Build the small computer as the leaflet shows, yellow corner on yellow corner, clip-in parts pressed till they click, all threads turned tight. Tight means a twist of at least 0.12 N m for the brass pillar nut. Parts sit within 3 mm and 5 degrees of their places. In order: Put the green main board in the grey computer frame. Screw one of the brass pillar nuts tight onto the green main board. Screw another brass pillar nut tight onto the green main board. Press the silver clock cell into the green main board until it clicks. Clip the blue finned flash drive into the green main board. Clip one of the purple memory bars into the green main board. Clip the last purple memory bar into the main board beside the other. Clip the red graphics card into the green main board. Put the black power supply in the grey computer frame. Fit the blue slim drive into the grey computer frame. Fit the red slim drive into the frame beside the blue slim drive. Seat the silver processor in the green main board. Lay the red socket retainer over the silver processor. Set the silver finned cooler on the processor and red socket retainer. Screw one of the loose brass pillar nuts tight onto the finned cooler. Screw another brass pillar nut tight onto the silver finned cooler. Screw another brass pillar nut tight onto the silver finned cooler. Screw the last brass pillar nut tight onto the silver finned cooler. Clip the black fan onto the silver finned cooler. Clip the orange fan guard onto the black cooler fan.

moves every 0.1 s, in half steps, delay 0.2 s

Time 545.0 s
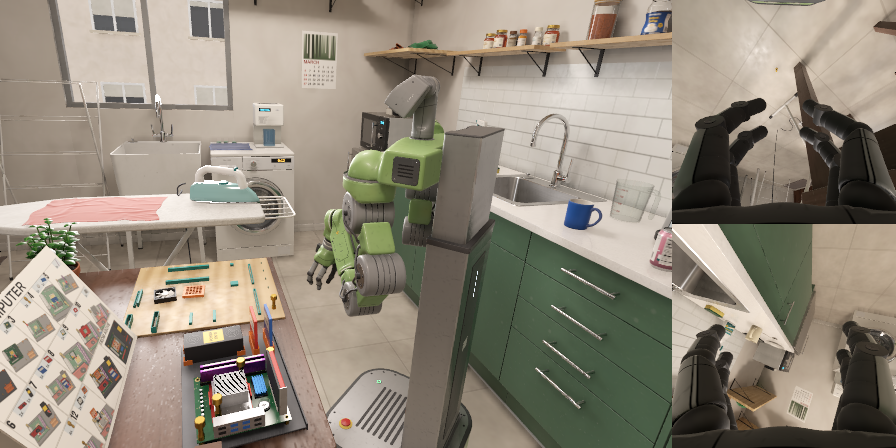C520 R607583688521562576408539494126t518426647i518574647m482574647r482426647e587617615 L493672571478597514445500416040t519528647i518472647m482472647r482528646e523645495

R501540497e500540500 L499540498e500542500
R501538497e500540500 L501540497e500542500
R501538497e500540500 L499540498e500540500
R499538498e500540500 L499540498e500540500
R498538496e500542500 L499540498e500540500
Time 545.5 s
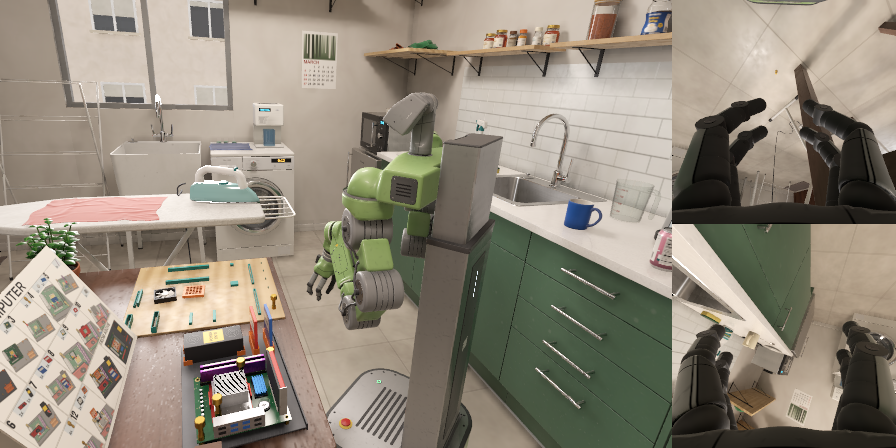C520 R608594688521562576408539494126t518426647i518574647m482574647r482426647e587628615 L493683571478597514445500416040t519528647i518472647m482472647r482528646e523656495

R498538496e500540500 L502540499e500540500
R501538497e500540500 L502538499e500538500
R501538497e500538500 L499538498e500538500
R501540497e500540500 L499540498e500540500
R499538498e500540500 L499540498e500540500
